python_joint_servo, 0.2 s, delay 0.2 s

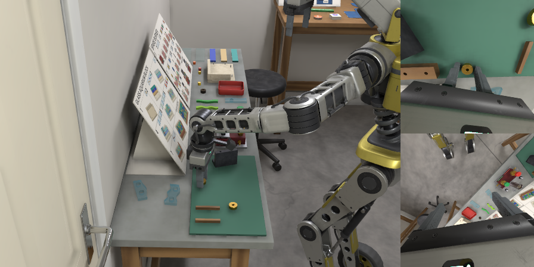R joints 132 7 -91 84 -49 98 -101, 339 36 363, 0 0 -100, 0 100 0, 110. L joints 59 92 -77 82 94 -73 12, 328 586 24, 0 -1 -100, -38 92 0, 34. Torso joints 416. Camera -366 1484 889, 53 -67 -52, -78 -62 1
right.servo_j([2.307, 0.126, -1.595, 1.467, -0.848, 1.704, -1.759])
right.gripper.move(0.110)
left.servo_j([1.028, 1.600, -1.339, 1.434, 1.637, -1.270, 0.217])
left.gripper.move(0.034)
torso.move(0.416)

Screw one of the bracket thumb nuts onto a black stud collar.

left.servo_j([1.022, 1.604, -1.343, 1.447, 1.627, -1.253, 0.238])
left.gripper.move(0.000)
